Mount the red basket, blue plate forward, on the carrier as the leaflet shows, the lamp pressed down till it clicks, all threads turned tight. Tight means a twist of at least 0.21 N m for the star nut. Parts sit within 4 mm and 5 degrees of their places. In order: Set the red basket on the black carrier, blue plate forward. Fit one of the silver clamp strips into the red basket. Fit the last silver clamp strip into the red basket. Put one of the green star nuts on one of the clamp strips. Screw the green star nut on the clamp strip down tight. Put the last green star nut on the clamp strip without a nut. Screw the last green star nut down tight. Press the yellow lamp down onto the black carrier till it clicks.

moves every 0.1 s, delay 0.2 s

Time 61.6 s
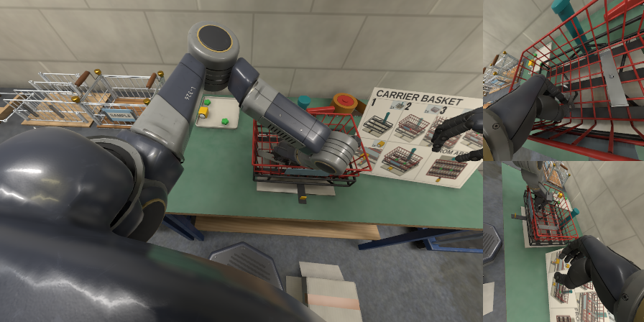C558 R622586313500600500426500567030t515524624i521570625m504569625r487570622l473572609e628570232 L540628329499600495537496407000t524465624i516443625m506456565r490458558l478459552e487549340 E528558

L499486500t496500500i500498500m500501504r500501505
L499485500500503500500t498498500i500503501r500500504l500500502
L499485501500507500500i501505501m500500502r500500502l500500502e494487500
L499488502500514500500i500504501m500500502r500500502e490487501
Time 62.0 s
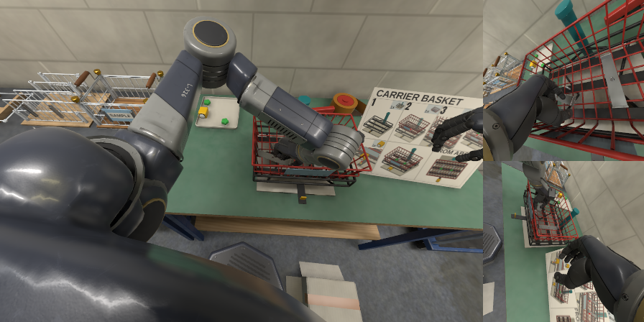C558 R622586313500600500426500567030t515524624i521570625m504569625r487570622l473572609e628570232 L540623329498600495536496407010t516470624i515432625m506458571r490459564l478460557e486546341 E528558

L500492502500521500500m500499502l500500502e486489502
L500496501500526500500e482489503
L499498501501530499500m500499501l501500501
L499498501501531499500m500499501
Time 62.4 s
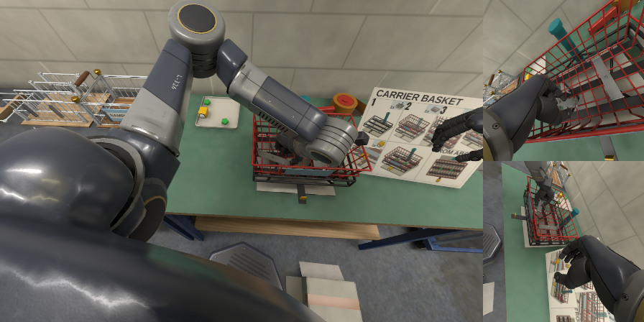C558 R622586313500600500426500567030t515524624i521570625m504569625r487570622l473572609e628570232 L541619330497600496507496400008t515470624i515436626m506457573r490459566l478461559e480541341 E528558

L499498500500531499500e471493503
L500499500500532499500
L500499500500532499500
L499500500500531499500e469496500
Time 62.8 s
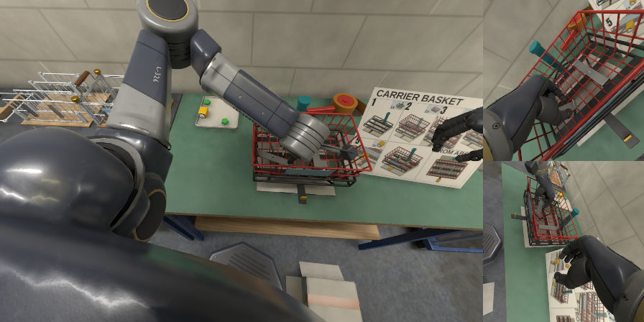C558 R622586313500600500426500567030t515524624i521570625m504569625r487570622l473572609e628570232 L541618331496600498459497409008t515470624i515436626m506456574r490459566l479461559e468538343 E528558

L499500500500531499500
L499500500500531499500
L500500499500532499500e475496496
L500500500500532499500e477501497
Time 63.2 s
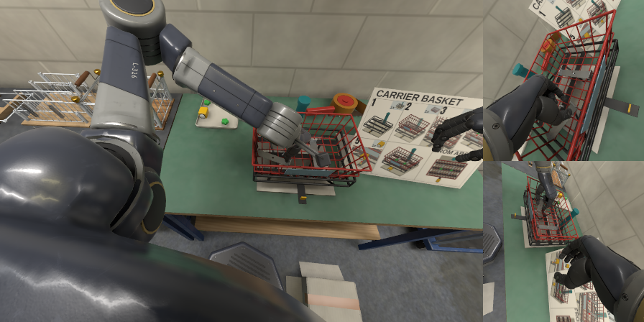C558 R622586313500600500426500567030t515524624i521570625m504569625r487570622l473572609e628570232 L541619331496600500421497438008t515470624i515436626m506456574r490459566l479461559e454537342 E528558

L500500500499531499500e479509499
L500501500499530499500
L500501501500529499500
L500501501500529499500e487536505
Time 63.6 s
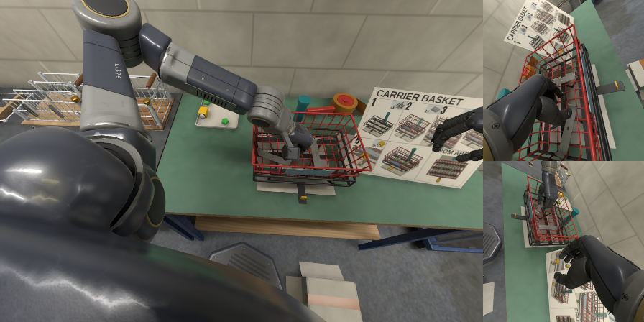C558 R622586313500600500426500567030t515524624i521570625m504569625r487570622l473572609e628570232 L542619331498600500402498481008t515470624i515436626m506456574r490459566l479461559e446538341 E528558

L500501499500530499500
L499503499500529499500
L499505500500525499500
L499507499500518500500
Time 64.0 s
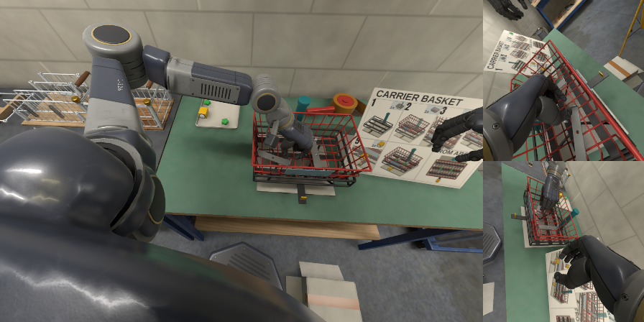C558 R622586313500600500426500567030t515524624i521570625m504569625r487570622l473572609e628570232 L543620332499600501403499524008t515470624i515436626m506456574r490459566l479461559e442554343 E528558

L499510498500511500500
L499508499500505500500
hold
hold
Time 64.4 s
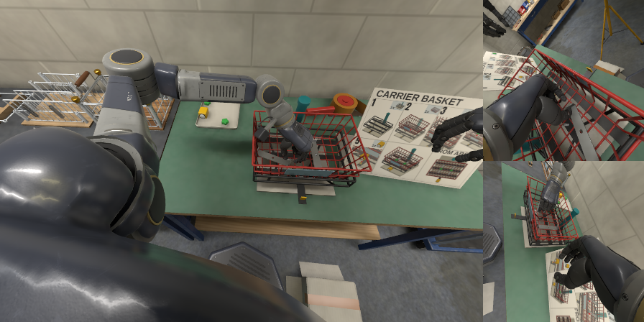C558 R622586313500600500426500567030t515524624i521570625m504569625r487570622l473572609e628570232 L542624331500600500409500542008t515470624i515436626m506456574r490459566l479461559e443561343 E528558

L499504499t499499500i500502500
L500508500500499500500t500495500i501505500
L500509500t500495500i501506500
L500508500500499499500t500495500i501506500
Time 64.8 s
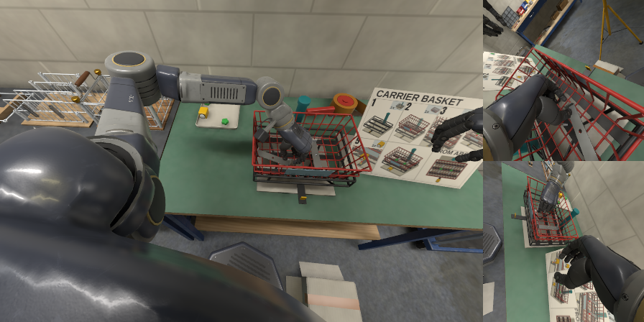C558 R622586313500600500426500567030t515524624i521570625m504569625r487570622l473572609e628570232 L543626332500600500409500542006t515469624i515438626m506456574r490459566l479461559e444563343 E528558

L499504499t499495500i500506500
Li500506500
Lt500495500i501506500
Lt500495500i500501500
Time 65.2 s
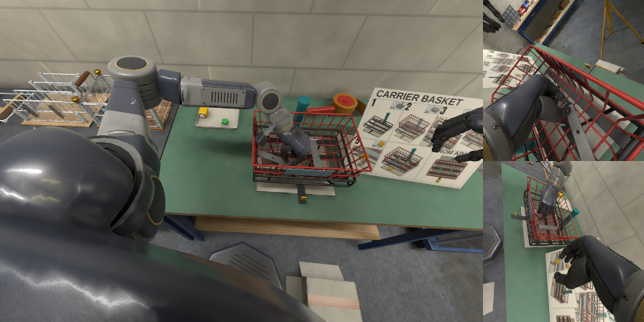C558 R622586313500600500426500567030t515524624i521570625m504569625r487570622l473572609e628570232 L543628332500600500409500541000t515463625i516445626m506456574r490459566l479461559e444564343 E528558

Lt500498500i500502499
Lt501488495i502514495m500500499r500500499l500500499
Lt503477490i505524489m500500497r500500497l500500497
L500500499t504468484i506530484
